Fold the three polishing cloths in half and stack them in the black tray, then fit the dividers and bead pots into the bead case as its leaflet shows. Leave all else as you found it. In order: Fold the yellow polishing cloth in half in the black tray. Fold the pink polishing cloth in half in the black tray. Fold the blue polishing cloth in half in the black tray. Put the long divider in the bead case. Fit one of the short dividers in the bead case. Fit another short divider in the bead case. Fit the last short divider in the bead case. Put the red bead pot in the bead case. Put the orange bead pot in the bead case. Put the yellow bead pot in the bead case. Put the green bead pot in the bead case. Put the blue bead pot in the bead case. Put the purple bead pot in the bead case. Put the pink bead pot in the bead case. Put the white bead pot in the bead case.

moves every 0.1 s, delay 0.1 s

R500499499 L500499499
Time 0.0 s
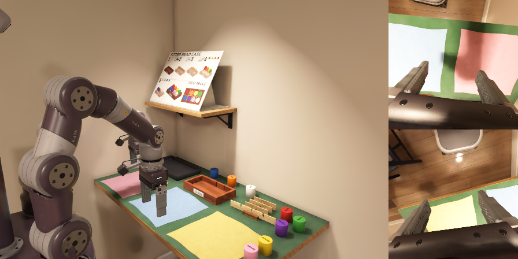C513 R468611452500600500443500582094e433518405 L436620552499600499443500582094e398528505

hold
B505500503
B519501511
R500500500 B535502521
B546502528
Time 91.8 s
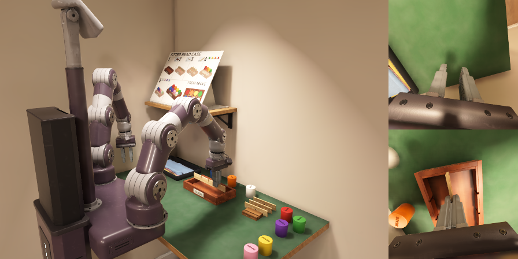C513 R524637550500600500424500435003e492543501 L412629601504600499402504483027e404519556

hold
R500500499
R500501499
R500501499
R500501499
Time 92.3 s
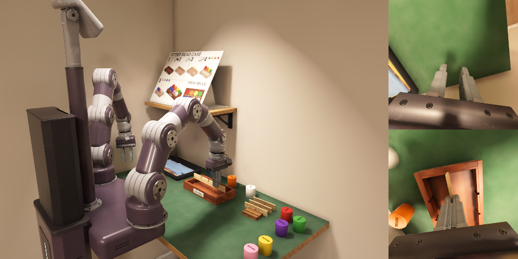C513 R524637550500600500424500435003e493543501 L412630601504600499402504483027e404519556

R500502499
R500502499
R500502498
hold
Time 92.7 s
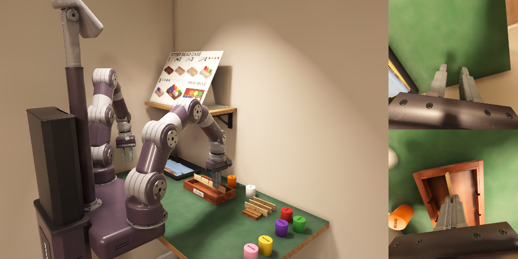C513 R524638550500600500424500435003e493543501 L412630601504600499402504483027e404519556

R499500499
hold
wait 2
R500501499
R500502499
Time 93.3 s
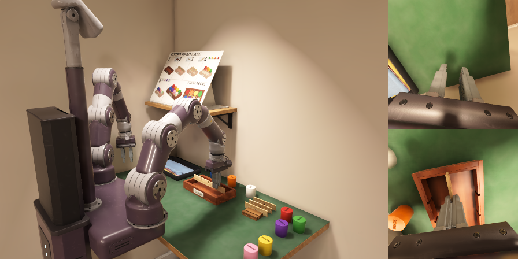C513 R524639550500600500424500435003e493543501 L412630601504600499402504483027e404519556

R500504499
R500505499
R500505499
R500504499
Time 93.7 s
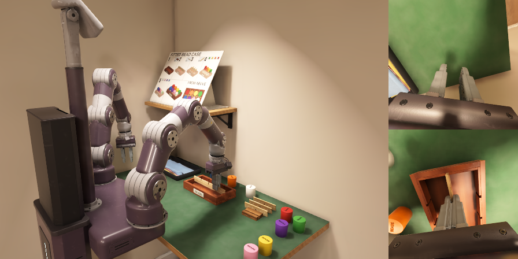C513 R524641550500600500424500435003e493544502 L412630601504600499402504483027e404519556

R500505498
R500505498
R500504499
R500503499
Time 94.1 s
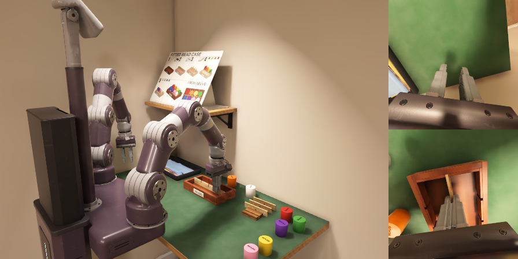C513 R524643550500600500424500435003e494545503 L412630601504600499402504483027e404519556

R500503499
R499502499
hold
hold
R500503499
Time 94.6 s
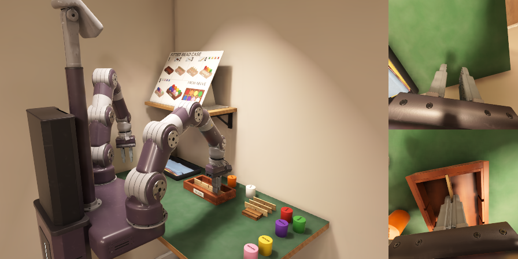C513 R524644550501600500424501435003e494546503 L412629601504600499402504483027e404519556

R500505499
R500506499
R500507498
R499508498
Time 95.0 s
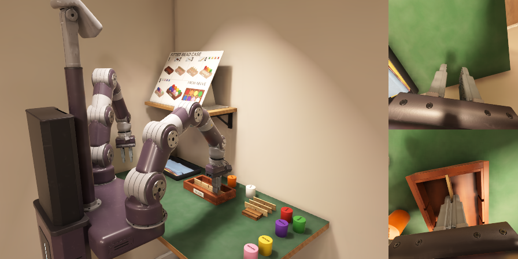C513 R524644550501600500424501435003e494546503 L411629601504600499402504483027e404519556

R499509498
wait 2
R500506499
R500503499
R500501499
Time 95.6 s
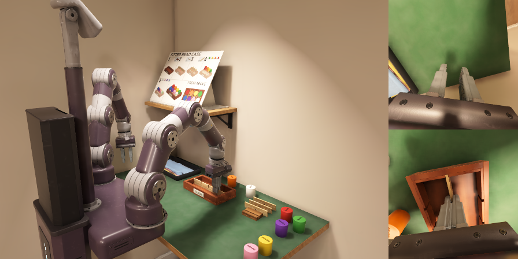C513 R524644550501600500424501435003e494546503 L411630601504600499402504483027e404519556

R499500499
R499499499
R499498499
hold
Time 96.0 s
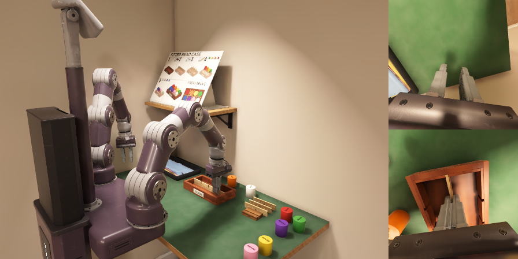C513 R524644550500600500424500435003e494546503 L412630601504600499402504483027e404519556

R500498498
hold
hold
R500500499
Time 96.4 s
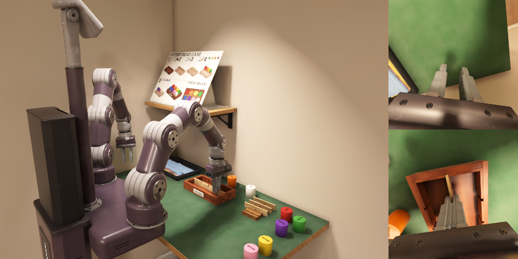C513 R524643550500600500424500435003e494546503 L412629601504600499402504483027e404519556

R500501499
R500501499
R500501499
hold
hold
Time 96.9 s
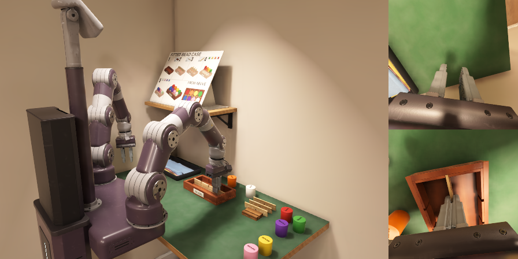C513 R524644550500600500424500435003e494546503 L412629601504600499402504483027e404519556

R500500499500500500513
hold
hold
hold
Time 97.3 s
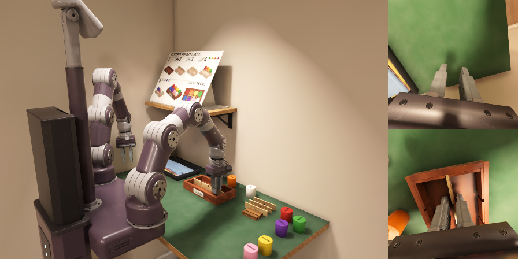C513 R524644550500600500424500435016e494546503 L412630601504600499402504483027e404519556

R500494498
R500486498
R501480498
R501477498
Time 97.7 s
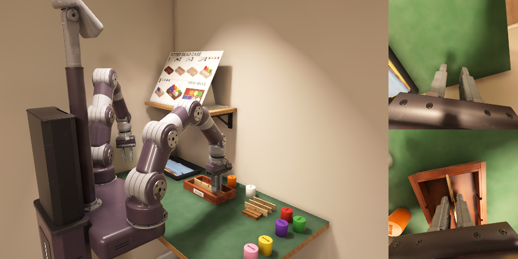C513 R524641549500600500424500435016e493545502 L412629601504600499402504483027e404519556

R501482498
R500491498
R500497499
hold
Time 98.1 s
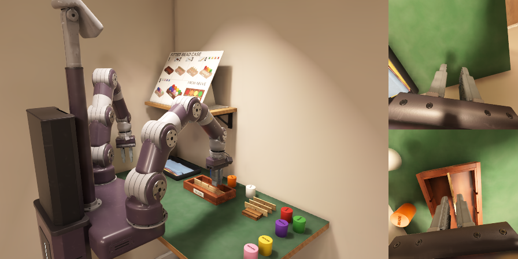C513 R524635549500600500424500435016e492542500 L412629601504600499402504483027e404519556

hold
R504498491501500501500e501501493 Le499505495
R509496482502499501500
R514493473502499502500
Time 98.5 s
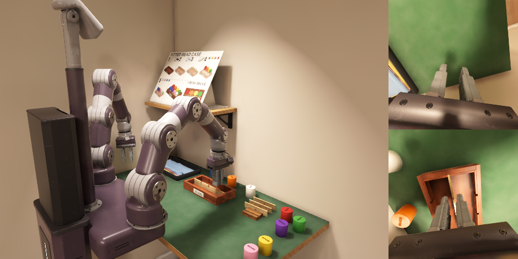C513 R525635547500600501424500435016e493542499 L412630601504600499402504483027e404520555

R518491468502499502500
R520494465502499502500
R520497464502499502500
R519499464503499503500
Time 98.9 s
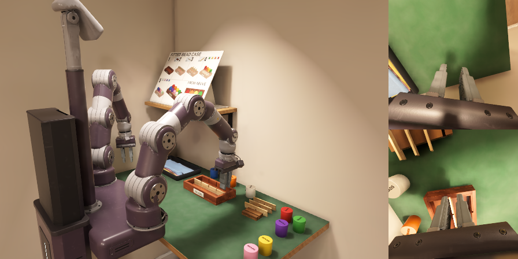C513 R533632534497600504425500434016e495538491 L412629601504600499402504483027e404520555

R519500465503499503500
R519502465503498503500
R520502465503498503500
R520503464503498503500
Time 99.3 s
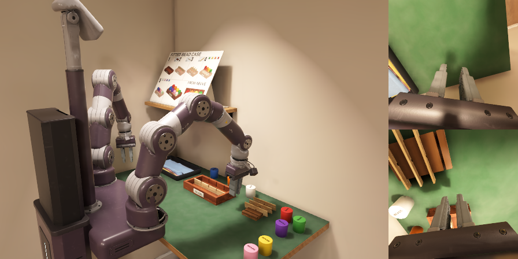C513 R541633520492599509427500432016e500537482 L412629601504600499402504483027e404520555

R519503464502498503500
R519503464502498502500
R519503466503499502500
R515503473503499502500
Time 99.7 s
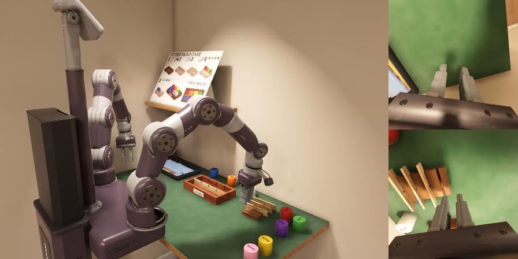C513 R550634505487598513429500430016e506538475 L412629601504600499402504483027e404520555

R510502481
R505500490500499500500
R501499496
hold
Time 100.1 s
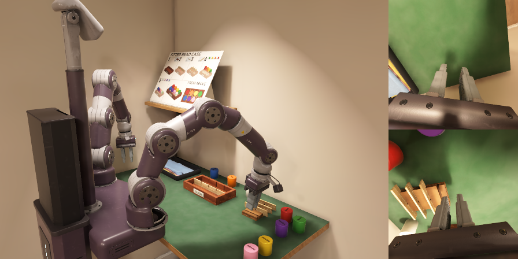C513 R554635498485598515430500429016e510540471 L412629601504600499402504483027e404520555

hold
hold
hold
R499500500
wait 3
B504500500
B517500500
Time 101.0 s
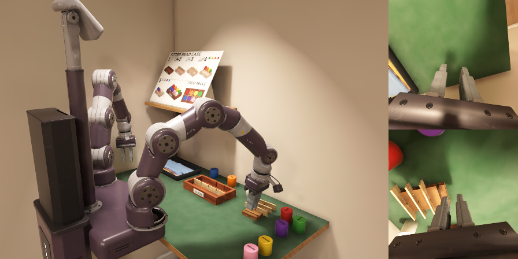C513 R554635498486598515430500429016e510540471 L412629601504600499402504483027e404520555

B531500500
B539500500
B537500500
B524500500
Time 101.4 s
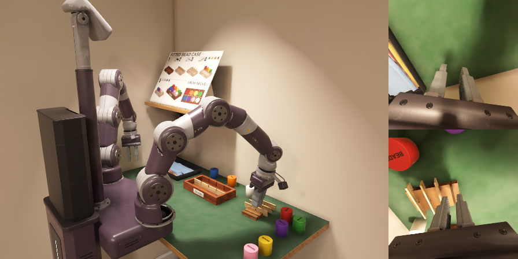C513 R562635505486598515430500429016e518540478 L420629608504600499402504483027e412520562

hold
hold
hold
hold
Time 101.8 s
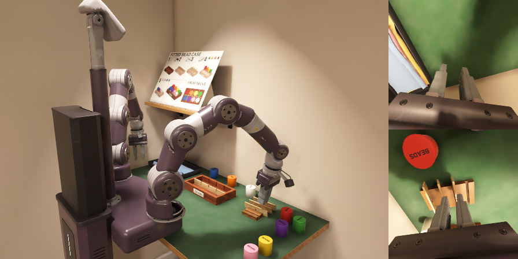C513 R566635509486598515430500429016e522539481 L424629612504600499402504483027e417520565

hold
hold
hold
hold
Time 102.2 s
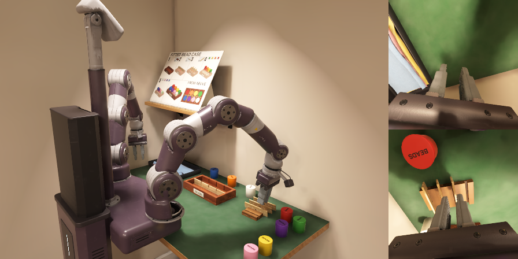C513 R566635509485598515430500429016e522540482 L425630612504600499402503483027e417521565

R499503499
R499507498
R498510497
R497511496
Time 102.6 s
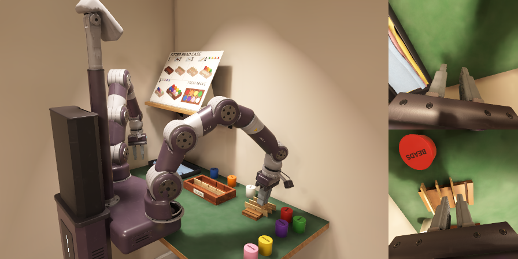C513 R566637509485598515430500429016e523540482 L424629612504600499402504483027e417520565

R497511497
R498510498
R499509499
R500509500
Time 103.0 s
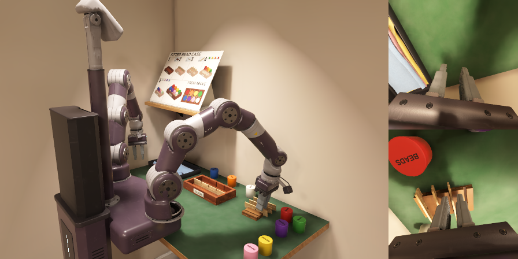C513 R565641508485598515430500429016e524542482 L424629612504600499402504483027e417520565

R500507500
R499505499
hold
hold
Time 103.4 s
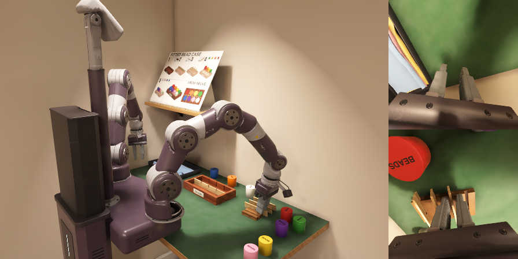C513 R565645508485598515430500429016e525544482 L424629612504600499402504483027e417520565

hold
R500499500500500500494
R501499501500500500492
R501499501
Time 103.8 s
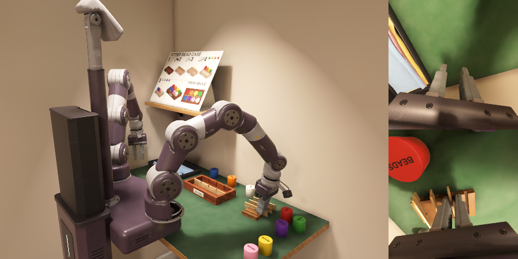C513 R566645508485598515430500429007e525544482 L424629612504600499402504483027e417520565

R501499501
hold
R500500499500500500493
hold
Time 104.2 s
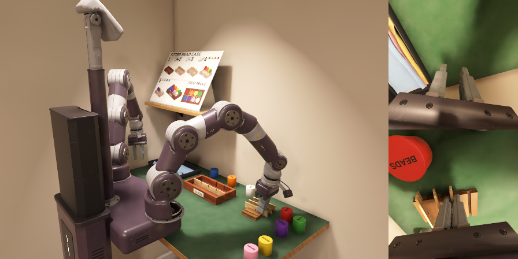C513 R566645509486598515430500429003e526544483 L424629612504600499402504483027e417520565

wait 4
R499498500
R499495500
R500492499
R500490499
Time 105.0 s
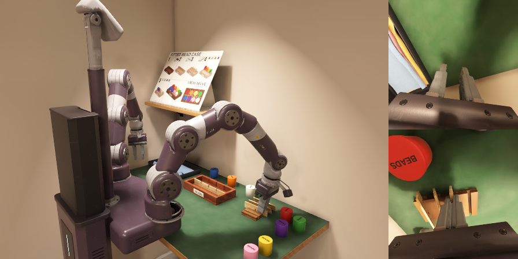C513 R566644509485598514430500429003e526544483 L424629612504600499402504483027e417521565

R500488499
R499487500
R498484500
R497482500500501500500
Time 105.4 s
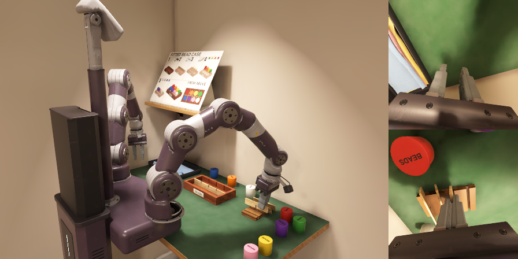C513 R566640508486598515430500429003e524542482 L424629612504600499402504483027e417520565

R495482501500503500500
R492484504500505501500
R488488507500509500500
R484492509500512500500
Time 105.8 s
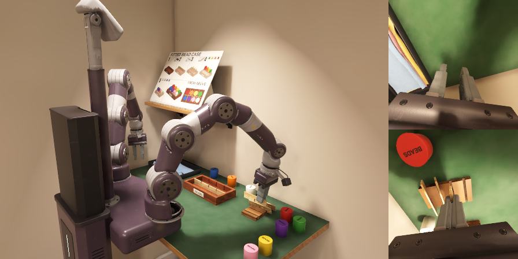C513 R564633509486598515427500432003e520538481 L424629612504600499402504483027e417520565

R481495510500515500500
R480496511500516501500
R479497511500516501500
R479497511500516500500
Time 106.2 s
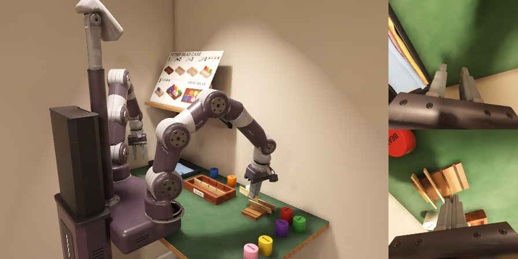C513 R557631514490598517414500448003e513533481 L424629612504600499402504483027e417520565

R479497511501516500500
R479497512501516500500
R480497512500516500500
R480497512500516500500
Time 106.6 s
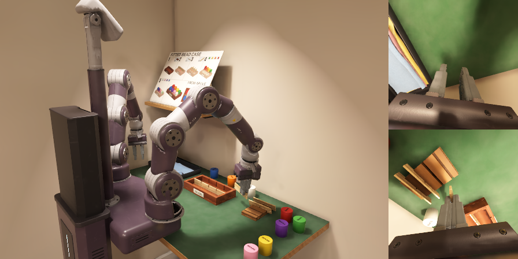C513 R548630519494598520405500470003e506530482 L424629612504600499402504483027e417520565

R479497513500516500500
R479498516500516501500
R479499519500516501500
R478500521501516500500
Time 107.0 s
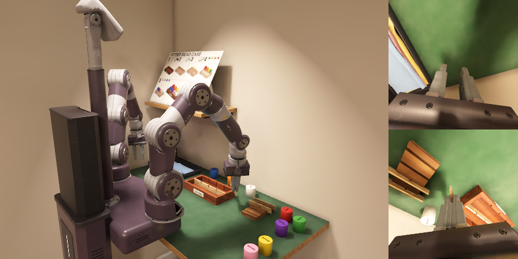C513 R539629525499598520400500493003e499528482 L424629612504600499402504483027e417520565

R478499523501517500500
R478499523501517500500
R478500523500516500500
R478500523500516500500
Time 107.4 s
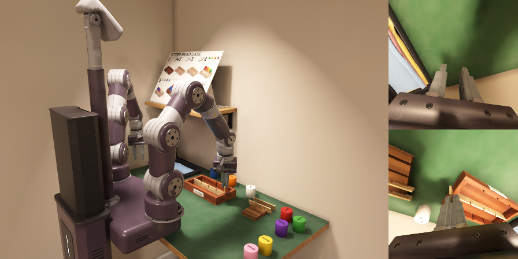C513 R530629534504598520402501517003e494527485 L424629612504600499402504483027e417520565

R478500523501516501500
R478500523501516501500
R478500523501516500500
R477500523500516500500
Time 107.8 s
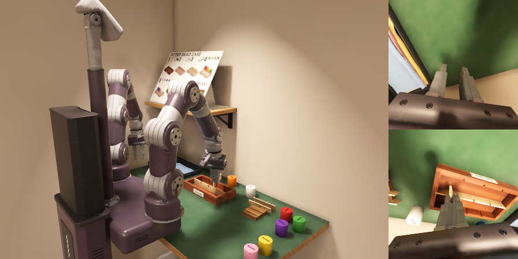C513 R521630544509598519408500540003e490527490 L424629612504600499402504483027e417520565

R477500523500516500500
R478501523501517501500
R479501523501516501500
R479501521501515500500
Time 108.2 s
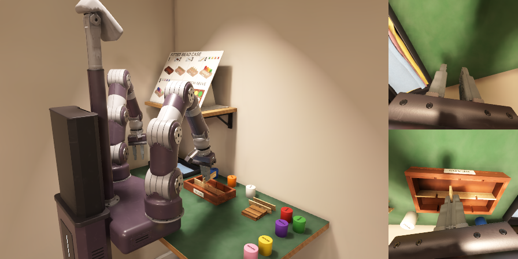C513 R512630554513598516420501560003e487528496 L424630612504600499402504483027e417520565

R481502518501513500500
R484504515501511500500
R489508511500507501500
R493510507
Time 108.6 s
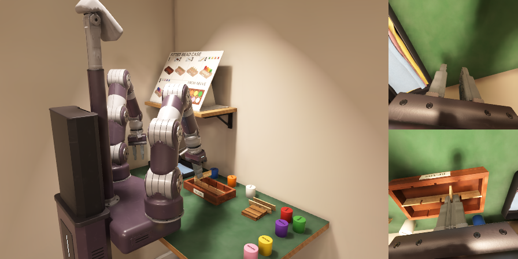C513 R504631562516598514433500574003e483531503 L424630612504600499402504483027e417520565

R496508504
R498505501501500500500
R499502500
hold
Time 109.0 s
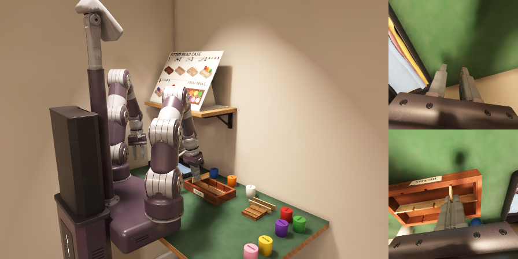C513 R502635565516598513435500576003e483534506 L424630612504600499402504483027e417520565

hold
hold
R502501499500500499500
R503503500
R502503500
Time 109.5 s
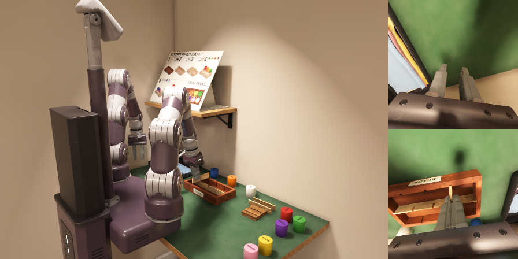C513 R502635565516598514435500576003e483534507 L424630612504600499402504483027e417520565

hold
hold
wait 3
R500500498
R500501498
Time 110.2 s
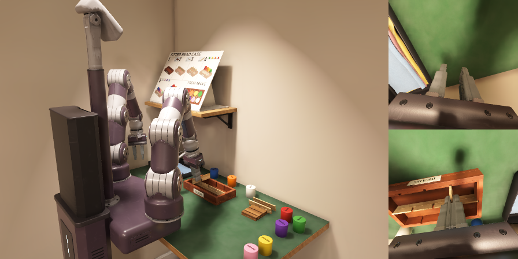C513 R502636565517598514435500576003e483534507 L424630612504600499402504483027e417520565

R500502499
R500503499
R500502499
hold
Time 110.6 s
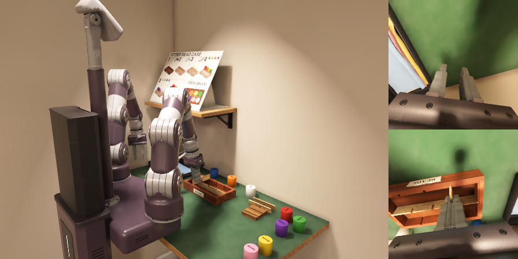C513 R502637565517598513435501576003e483535508 L424630612504600499402504483027e417520565

hold
hold
hold
hold
hold
